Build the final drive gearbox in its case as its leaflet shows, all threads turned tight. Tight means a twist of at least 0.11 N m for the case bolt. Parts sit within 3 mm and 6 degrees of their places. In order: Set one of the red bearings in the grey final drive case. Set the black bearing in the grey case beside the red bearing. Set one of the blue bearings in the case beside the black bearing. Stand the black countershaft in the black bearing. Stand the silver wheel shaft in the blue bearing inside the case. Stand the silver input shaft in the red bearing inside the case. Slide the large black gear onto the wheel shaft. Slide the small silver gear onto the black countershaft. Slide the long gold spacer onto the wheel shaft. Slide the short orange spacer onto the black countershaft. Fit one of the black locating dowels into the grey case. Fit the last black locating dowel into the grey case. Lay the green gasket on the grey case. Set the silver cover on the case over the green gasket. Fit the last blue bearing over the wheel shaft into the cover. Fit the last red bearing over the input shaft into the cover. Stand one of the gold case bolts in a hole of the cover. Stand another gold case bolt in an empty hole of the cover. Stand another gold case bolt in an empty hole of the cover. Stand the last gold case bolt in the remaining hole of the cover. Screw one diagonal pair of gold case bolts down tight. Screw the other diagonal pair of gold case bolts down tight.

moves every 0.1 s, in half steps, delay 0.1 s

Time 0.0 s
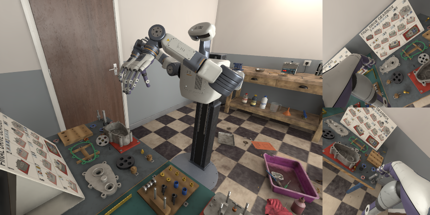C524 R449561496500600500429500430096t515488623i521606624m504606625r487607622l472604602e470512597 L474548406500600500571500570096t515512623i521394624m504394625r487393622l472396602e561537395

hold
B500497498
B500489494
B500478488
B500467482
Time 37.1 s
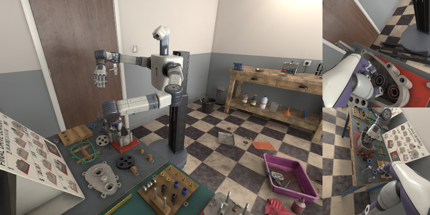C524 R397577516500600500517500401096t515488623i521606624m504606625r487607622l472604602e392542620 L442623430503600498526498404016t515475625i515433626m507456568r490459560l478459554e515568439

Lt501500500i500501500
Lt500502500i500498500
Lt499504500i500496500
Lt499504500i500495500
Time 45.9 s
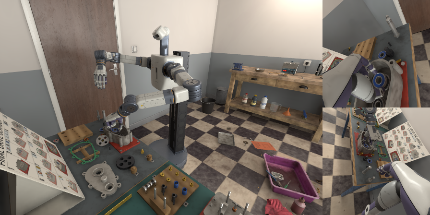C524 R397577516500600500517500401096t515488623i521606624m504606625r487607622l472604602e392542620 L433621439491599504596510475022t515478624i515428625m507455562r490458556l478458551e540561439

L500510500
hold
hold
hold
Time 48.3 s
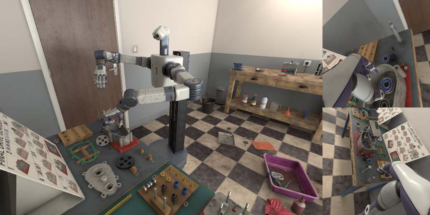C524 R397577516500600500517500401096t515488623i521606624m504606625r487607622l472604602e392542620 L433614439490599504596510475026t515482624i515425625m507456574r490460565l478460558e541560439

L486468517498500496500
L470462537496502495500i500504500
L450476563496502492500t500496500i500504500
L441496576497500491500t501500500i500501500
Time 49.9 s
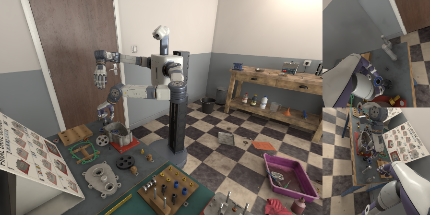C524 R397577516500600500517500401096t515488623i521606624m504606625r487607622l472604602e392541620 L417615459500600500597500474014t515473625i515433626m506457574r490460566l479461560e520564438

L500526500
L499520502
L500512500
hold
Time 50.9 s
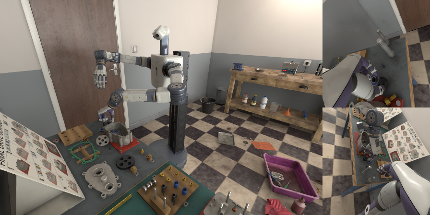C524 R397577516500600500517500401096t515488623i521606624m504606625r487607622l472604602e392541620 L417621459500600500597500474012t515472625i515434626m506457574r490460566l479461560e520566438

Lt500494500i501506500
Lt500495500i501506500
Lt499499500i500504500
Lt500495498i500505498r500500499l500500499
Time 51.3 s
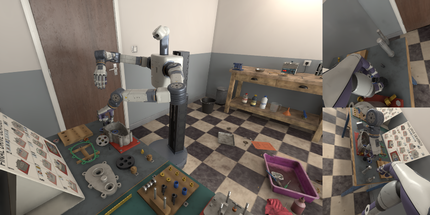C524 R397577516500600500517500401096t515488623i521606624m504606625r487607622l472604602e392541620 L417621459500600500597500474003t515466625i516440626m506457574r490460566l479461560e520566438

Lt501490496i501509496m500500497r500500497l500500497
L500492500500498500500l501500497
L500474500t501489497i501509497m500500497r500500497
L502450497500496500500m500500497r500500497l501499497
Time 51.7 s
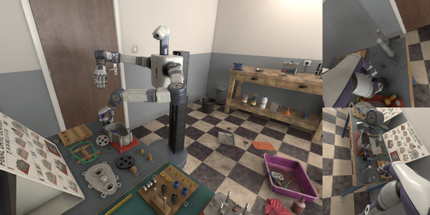C524 R397577516500600500517500401096t515488623i521606624m504606625r487607622l472604602e392541620 L417621459500600500597500475002t515466624i516441625m506456572r490460564l479461558e520566438

L507432493500494500500m500500497
L517426478500490500500m500500497r500500497l500500498
L534430458500490500500t501491497m500500497r500500497l500500498
L551452440500488500500
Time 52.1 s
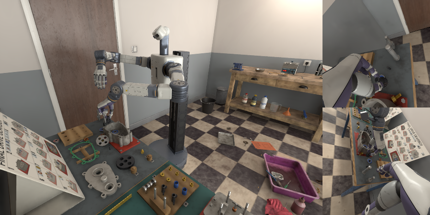C524 R397577516500600500517500401096t515488623i521606624m504606625r487607622l472604602e392541620 L418609457500600500598500479002t515465624i516441626m506456569r491460561l479460555e523562438

L562480426500488500500m500500497r499499497l500499498
L564508425501488498500
L561520425501488498500m500500497l500499499
L555524434500490500500
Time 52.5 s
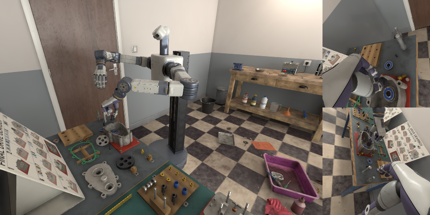C524 R398577516500600500517500401096t515488623i521606624m504606625r487607622l472604602e392541620 L432604441500600500599500489002t515465624i516441625m506456565r490459557l479460552e539558439

L547526445500492500500m500499498r500499499l500499499
L534526458500494500500
L522528471500494500500
L513524485
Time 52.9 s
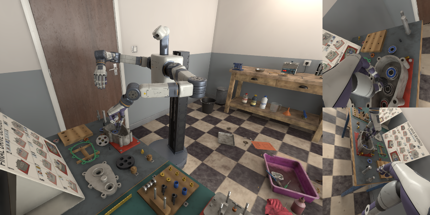C524 R398577516500600500517500401096t515488623i521606624m504606625r487607622l472604602e392541620 L441609431500600500600500494002t515465624i516441625m506455563r490458557l478459551e545557440

Lr500499499
hold
hold
hold
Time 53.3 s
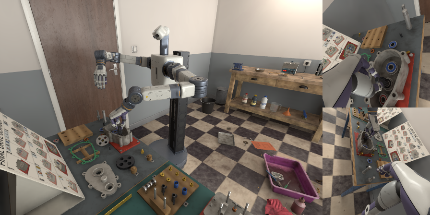C524 R397577516500600500516500401096t515488623i521606624m504606625r487607622l472604602e392541620 L442612429500600500600500495003t515465624i516441625m506455563r490458556l478459551e547557440

hold
L499498502
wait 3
L500502500
L501506498501500503500
L503508499
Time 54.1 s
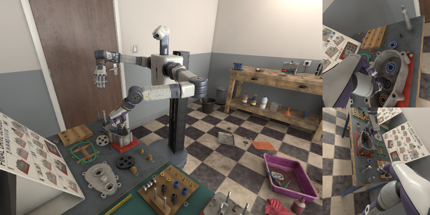C524 R397577516500600500517500401096t515488623i521606624m504606625r487607622l472604602e392541620 L442612430500600500600500495003t515465624i516441625m506455563r490457556l478459551e547557440

L503510499
L500512500
L500514500
L500514500
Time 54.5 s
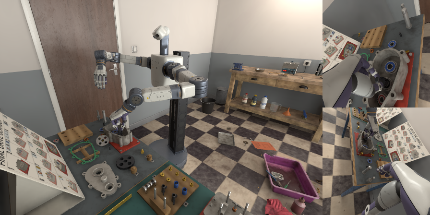C524 R397577516500600500517500401096t515488623i521606624m504606625r487607622l472604602e392541620 L442614430499600500600501495003t515465624i516441625m506455563r490457556l478459551e547557440

L500510500
L500506500
hold
hold
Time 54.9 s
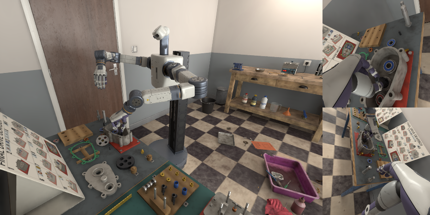C524 R397577516500600500517500401096t515488623i521606624m504606625r487607622l472604602e392541620 L442616430499600500600501495003t515465624i516441625m506455563r490457556l478459551e547558440

Lt501493498i501507498
Lt500498499i500503499
Lt500501500i500499500
Lt500503500i500497500
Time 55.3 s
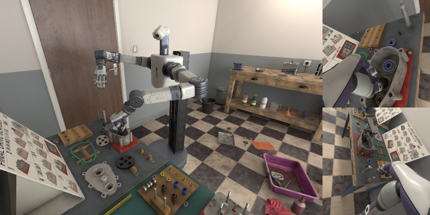C524 R397577516500600500517500401096t515488623i521606624m504606625r487607622l472604602e392541620 L442616430499600500600501495004t515466624i516441626m506455563r490457556l478459551e547558440

Lt500505500i499495500
Lt500510500i499490500m500502503r500500503l500500503
Lt500508500i499492500m500501503r500501504l500501503
Lt500504500i500496500m500501507r500502507l501502506
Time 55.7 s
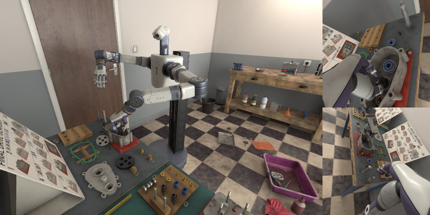C524 R397577516500600500517500401096t515488623i521606624m504606625r487607622l472604602e392541620 L442616430499600500600501495014t515473624i515433626m506456565r490458557l478459552e547558440

Lr500501504l500501503
Lr500499504l500500503
Lm500500502r500500502l500500502
Lm500500502r500500502
L500496500m500500502
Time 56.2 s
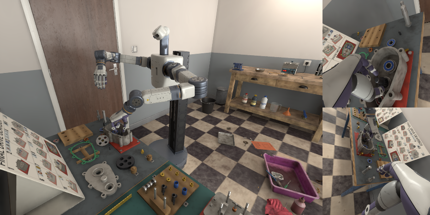C524 R397577516500600500517500401096t515488623i521606624m504606625r487607622l472604602e392541620 L442616430499600500600501495017t515476624i515431626m506457571r490459564l478460558e547558440

L500482500m500500502r500501501l501500501
L498466503m500500502r500501501
L485458521r500501501
L469458542498502499500l500501501
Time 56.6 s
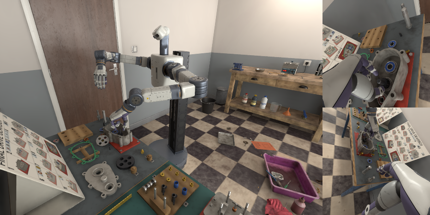C524 R397577516500600500517500401096t515488623i521606624m504606625r487607622l472604602e392541620 L442612430499600500600501495017t515476624i515431626m507457573r490460565l479460559e547557440

L449466564498504499500e456502489
L439476579500506500500e445502489
L433482587500506500500
L436486587501506498500
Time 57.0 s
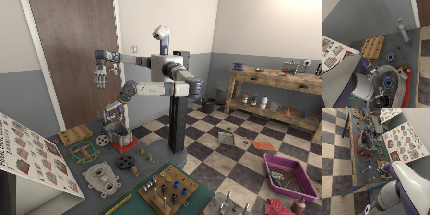C524 R397577516500600500517500401096t515488623i521606624m504606625r487607622l472604602e392542620 L433605442499600500600501493017t515476624i515431626m507457573r490460566l479461560e539558439

L433488587
L433488587500504500500
L433490587498506499500
L435490584500506500500e411502509
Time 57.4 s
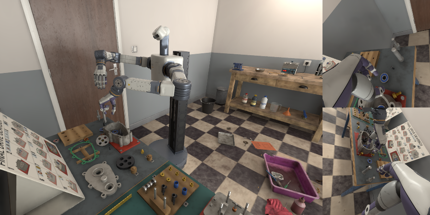C524 R397577516500600500517500401096t515488623i521606624m504606625r487607622l472604602e392542620 L419603460500600500599500489017t515476624i515431626m507457573r490460566l479461560e523560437

L444494575500504500500e422498512
L453500565500504500500e436500512
L464512548
L476518527500502500500
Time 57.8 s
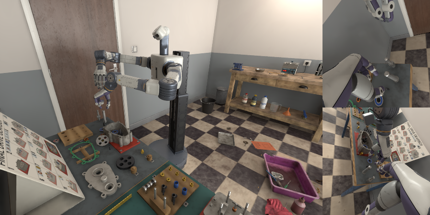C524 R397577516500600500517500401096t515488623i521606624m504606625r487607622l472604602e392542620 L406602476500600500599500486017t515476624i515431626m507457573r490460566l479461560e506560439

L488514514
L498506503
hold
hold
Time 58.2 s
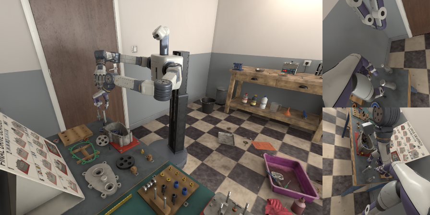C524 R397577516500600500517500401096t515488623i521606624m504606625r487607622l472604602e392541620 L403604479501600500599499485017t515475624i515431626m507457574r490460566l479461560e502562441

L502514501
L502526501
L500532500
L501530498
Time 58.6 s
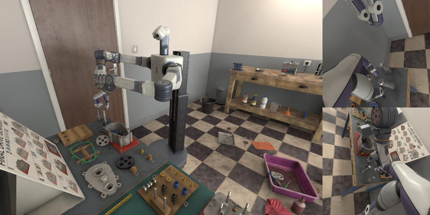C524 R397577516500600500517500401096t515488623i521606624m504606625r487607622l472604602e392542620 L403607479500600500599500485017t515476624i515431626m507457574r490460566l479461560e502563441

L501522498
L502516501
hold
hold
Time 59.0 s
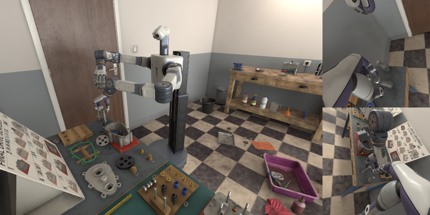C524 R397577516500600500517500401096t515488623i521606624m504606625r487607622l472604602e392542620 L404612479500600500599500485017t515476624i515431626m507457574r490460566l479461560e503565441

hold
Lt500495500i500506500
hold
Lt500495500i500506500
Lt500496500i501506500
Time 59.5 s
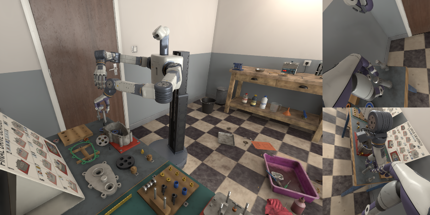C524 R397577516500600500516500401096t515488623i521606624m504606625r487607622l472604602e392542620 L404612479500600500599500485010t515471624i515436626m507457574r490460566l479461560e503565441

Lt500496500i501506500
Lt500496500i501506500
Lt500499499i500503499
Lt501495498i501506497r500500499l500499499
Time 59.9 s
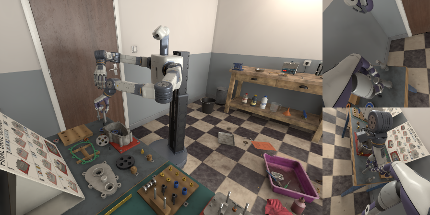C524 R397577516500600500517500401096t515488623i521606624m504606625r487607622l472604602e392542620 L404612479500600500599500485006t515469625i516440626m507457574r490460566l479461560e503565441

Lt501490497i501510496m500500497r500500497l501500497
Lt501487496i501511496
Lt501488497m500500497r500500497l501499497
L500500500i502511497m500500497r500500497l501499497
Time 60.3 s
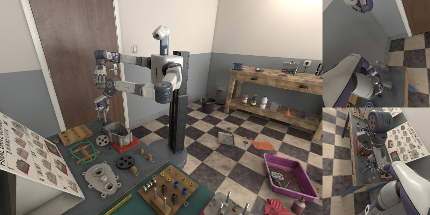C524 R397577516500600500517500401096t515488623i521606624m504606625r487607622l472604602e392542620 L404612479500600500599499485005t515468624i516441625m507457572r490460563l479461557e503565441

Lm500500497
Lm500500497r500500497l500500498
hold
L500492500m500500497r500499497l500500498
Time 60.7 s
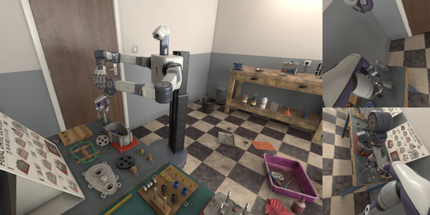C524 R397577516500600500517500401096t515488623i521606624m504606625r487607622l472604602e392542620 L404612479500600500599500485004t515468624i516441626m507457568r490460560l479460554e503565441

L501480498
L507464490499502502500
L516452477500506500500m500499497r499499499l500499499
L529448457500508500500
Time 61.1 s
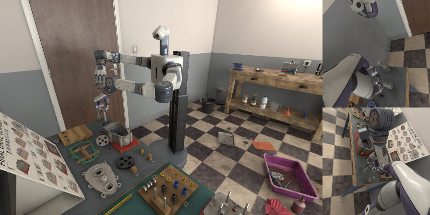C524 R397577516500600500517500401096t515488623i521606624m504606625r487607622l472604602e392542620 L404608479500600500599500484004t515468624i516441626m507456565r491459558l479460553e503564440

L542450439500508500500
L551458429500510500500r500499499l500499499
L556462422500510500500
L557468420500510500500e571482493
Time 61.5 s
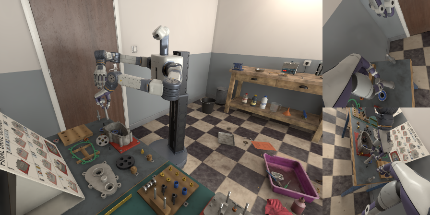C524 R397577516500600500517500401096t515488623i521606624m504606625r487607622l472604602e392542620 L414598465500600499597500477005t515468624i516441626m507455563r490458557l478459551e518559438

L558472419500510500500e568482496
L556482422501510498500
L556496422501510498500
L545514434500510500500
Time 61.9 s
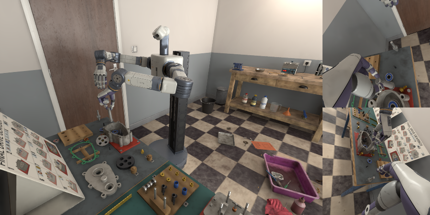C524 R397577516500600500516500401096t515488623i521606624m504606625r487607622l472604602e392541620 L424593451500600500596500471005t515468624i516441626m507455563r490458556l478458551e528557437

L534530450500508500500
L520540470
L510542485498504499500
L503530495
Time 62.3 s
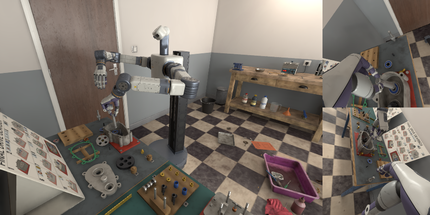C524 R397577516500600500517500401096t515488623i521606624m504606625r487607622l472604602e392541620 L432598440500600500594500466005t515468624i516441626m507455563r490458556l478458551e535558438

L500514500
hold
hold
hold
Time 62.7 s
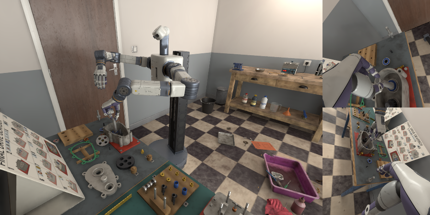C524 R397577516500600500516500401096t515488623i521606624m504606625r487607622l472604602e392541620 L433603439500600499594500465005t515468624i516441626m507455563r490458556l478458551e535558438

L499496502501500503500
L496494502501500506500
L496498502501500506500
L499506502
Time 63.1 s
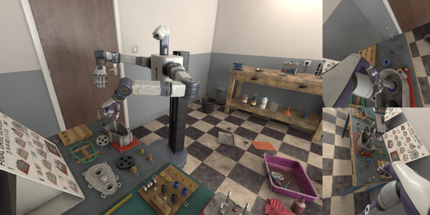C524 R397577516500600500517500401096t515488623i521606624m504606625r487607622l472604602e392541620 L432602440498600500594501465005t515468624i516441626m507455563r490458556l478458551e536558438

L500512500
L500514500
L500518500
L500520500
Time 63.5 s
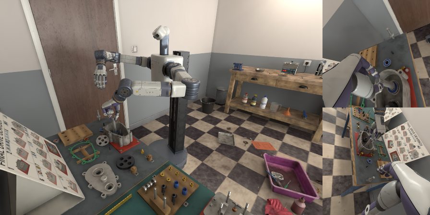C524 R398577516500600500517500401096t515488623i521606624m504606625r487607622l472604602e392541620 L432603440497600500594503465005t515468624i516441626m507455563r490458556l478458551e536559438

L500516500
Lt502489497r500499499
hold
hold
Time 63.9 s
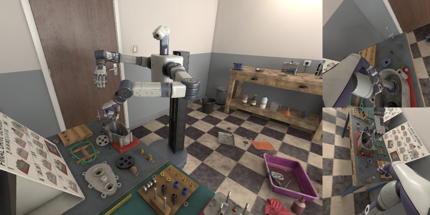C524 R398577516500600500517500401096t515488623i521606624m504606625r487607622l472604602e392541620 L432604440497600500594503465005t515468624i516441626m507455563r490458556l478458551e536559438

R498500499 L500504500
L500498500
L500490500
L500482500
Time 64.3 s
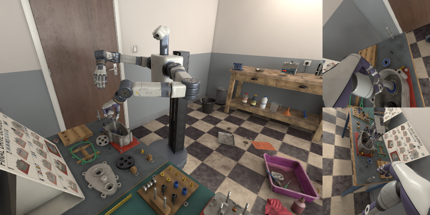C524 R397577516500600500517500401096t515488623i521606624m504606625r487607622l472604602e392541620 L432604440497600500594503465005t515468624i516441626m507455563r490457556l478458551e536559438

L500484500
hold
hold
hold
